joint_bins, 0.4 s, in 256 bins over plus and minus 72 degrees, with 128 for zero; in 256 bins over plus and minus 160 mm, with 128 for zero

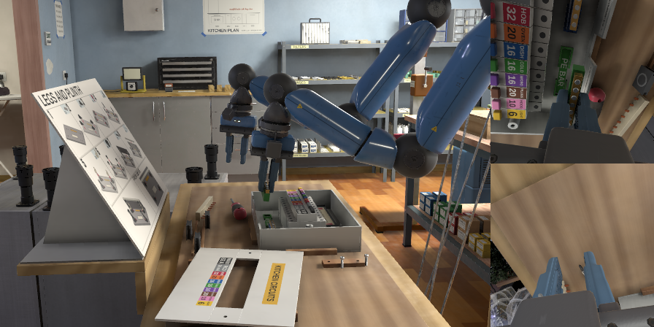R joints -1 30 90 0 -114 103, 606 -205 115, 9 0 -100, -98 20 -9, 29. L joints -18 21 101 0 -113 109, 544 62 102, 14 -5 -99, 99 1 14, 12. Torso joints 706. Base. Camera 645 1301 414, -4 -98 -20, -100 5 -1

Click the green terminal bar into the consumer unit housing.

128 128 129 128 127 128 78 127 126 118 128 135 129 0 128 128 128 128
